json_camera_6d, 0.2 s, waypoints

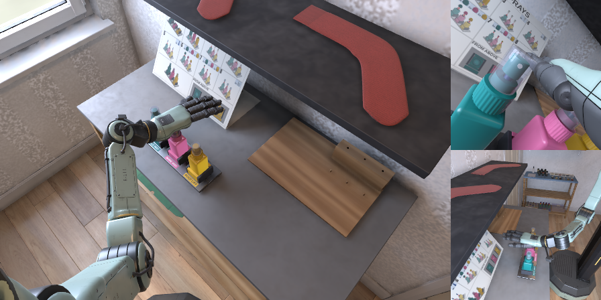R -113 -68 1017, 39 28 88, 73 -67 -12, 34, tips 69 124 89, 34 172 116, 6 183 122, -23 173 117. Base. Camera 888, -1 -55 -83
{"arm": {"position": [-0.113, -0.068, 1.017], "rotation": [-0.557, -0.688, 0.466, 0.731, -0.672, -0.118], "gripper": 0.034, "thumb": [0.069, 0.124, 0.089], "index": [0.034, 0.172, 0.116], "middle": [0.006, 0.183, 0.122], "ring": [-0.023, 0.173, 0.117]}, "base": [0.000, 0.000, 0.000]}

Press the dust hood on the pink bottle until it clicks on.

{"arm": {"position": [-0.111, -0.057, 1.034], "rotation": [-0.555, -0.689, 0.466, 0.728, -0.673, -0.129], "gripper": 0.034, "thumb": [0.069, 0.125, 0.089], "index": [0.034, 0.172, 0.116], "middle": [0.006, 0.183, 0.122], "ring": [-0.023, 0.173, 0.117]}, "base": [0.000, 0.000, 0.000]}
